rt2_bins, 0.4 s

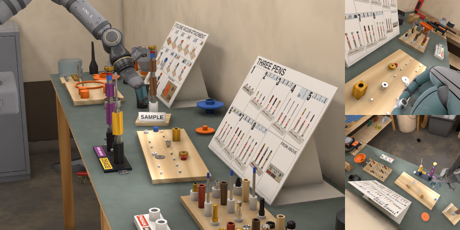R 533 -245 901, 33 -1 -94, -4 -100 0, 5, tips 15 25 91, 15 49 92, 6 37 57. Base. Camera 133 -1833 1339, 28 92 -28, 96 -29 -1

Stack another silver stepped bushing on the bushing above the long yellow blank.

0 107 100 191 127 128 185 252 128 128 128 128 128 128 128 128 128 128 128 128
